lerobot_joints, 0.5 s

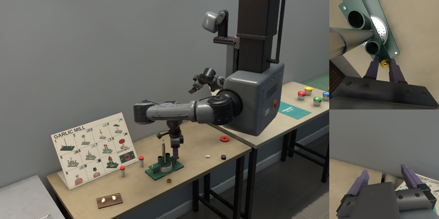R joints 20 48 -28 134 22 -100 3, 514 -337 1140, 71 -40 -58, -3 -84 54, 94. L joints 82 22 -108 106 -72 -12 29, 385 79 891, -1 0 -100, 58 -82 -1, 31. Torso joints 477. Base. Camera -520 1369 1919, 54 -72 -43, -81 -58 -4
{"right_j1.pos": 19.7, "right_j2.pos": 48.1, "right_j3.pos": -27.6, "right_j4.pos": 133.7, "right_j5.pos": 21.9, "right_j6.pos": -100.1, "right_j7.pos": 2.6, "right_grip.pos": 100, "left_j1.pos": 82.5, "left_j2.pos": 22.0, "left_j3.pos": -107.8, "left_j4.pos": 106.4, "left_j5.pos": -72.3, "left_j6.pos": -12.1, "left_j7.pos": 28.6, "left_grip.pos": 33, "t1.pos": 477.4, "forward.pos": 0.0, "left.pos": 0.0, "turn_left.pos": 0.0}

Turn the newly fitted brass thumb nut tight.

{"right_j1.pos": 19.8, "right_j2.pos": 48.2, "right_j3.pos": -27.8, "right_j4.pos": 133.8, "right_j5.pos": 21.8, "right_j6.pos": -100.2, "right_j7.pos": 2.8, "right_grip.pos": 100, "left_j1.pos": 82.5, "left_j2.pos": 22.1, "left_j3.pos": -107.9, "left_j4.pos": 106.5, "left_j5.pos": -72.3, "left_j6.pos": -12.2, "left_j7.pos": 28.8, "left_grip.pos": 0, "t1.pos": 477.4, "forward.pos": 0.0, "left.pos": -0.1, "turn_left.pos": 0.0}
